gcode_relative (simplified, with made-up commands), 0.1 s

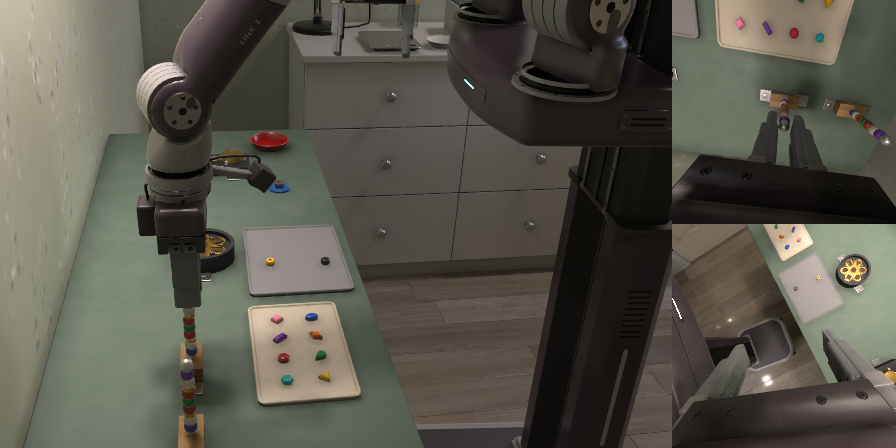R 280 -45 291, 6 43 -90, 98 -21 -4, 94. L 525 364 114, -1 0 -100, -6 100 0, 19. Base. Camera 423 1107 582, -8 -89 -46, -100 7 3

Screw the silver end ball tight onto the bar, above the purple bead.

T2 G91 G1 X0.0 Y0.0 Z0.0 A0.0 B0.0 C11.8 S19.4
